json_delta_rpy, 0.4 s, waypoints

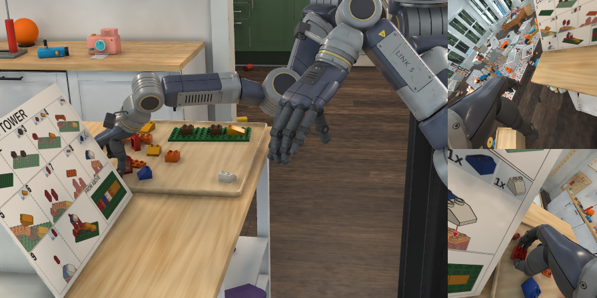R 667 -131 27, 0 0 -100, 72 -69 0, 25, tips 15 26 124, 24 66 126, 6 67 125, -10 40 63, -21 39 57. L 369 345 231, 0 0 -100, -91 -42 0, 96, tips 15 12 123, 21 -106 124, 4 -106 125, -13 -107 122, -28 -104 102. Base. Camera 714 1312 617, -20 -91 -36, -97 23 -4

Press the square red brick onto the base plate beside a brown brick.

{"right": {"position": {"x": -9.5, "y": -13.0, "z": 45.9}, "rotation": {"roll": 0.0, "pitch": 0.2, "yaw": -2.9}, "grip": 0.11, "thumb": {"thumb_x": 4.8, "thumb_y": 38.2, "thumb_z": -16.6}, "index": {"index_x": -2.9, "index_y": -21.3, "index_z": -7.6}, "middle": {"middle_x": -0.7, "middle_y": -16.5, "middle_z": -7.4}, "ring": {"ring_x": 0.0, "ring_y": 0.1, "ring_z": -4.0}, "little": {"little_x": 0.3, "little_y": 0.7, "little_z": -2.8}}, "left": {"position": {"x": 0.0, "y": 0.0, "z": 0.1}}}
